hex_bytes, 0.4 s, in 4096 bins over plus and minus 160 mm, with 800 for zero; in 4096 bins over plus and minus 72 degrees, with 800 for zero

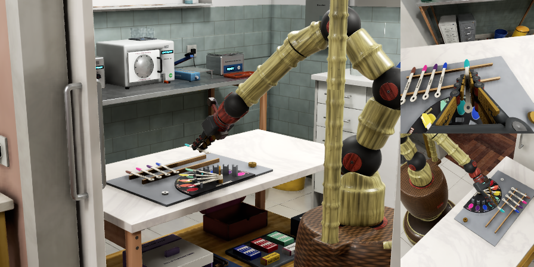R -13 545 2053, -45 64 63, 81 0 58, 10. Camera 648, 0 24 97, 100 1 0

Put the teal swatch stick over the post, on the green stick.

5447054D27C37FC832F46
